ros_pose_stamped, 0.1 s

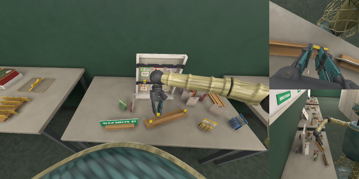R 510 122 118, -34 -31 -89, -67 74 0, 19. Base. Head 33 45. Camera 119 44 692, 59 39 -71, 55 -84 0
pose: {position: {x: 0.5100, y: 0.1218, z: 0.1180}, orientation: {x: 0.347, y: -0.907, z: 0.087, w: 0.220}}
gripper: {position: 0.0192}
base: {forward: 0.0000, left: 0.0000, turn_left: 0.000}
head: {pan: 0.581, tilt: 0.783}

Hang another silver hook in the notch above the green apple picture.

pose: {position: {x: 0.5119, y: 0.1332, z: 0.1489}, orientation: {x: 0.212, y: -0.948, z: 0.054, w: 0.231}}
gripper: {position: 0.0123}
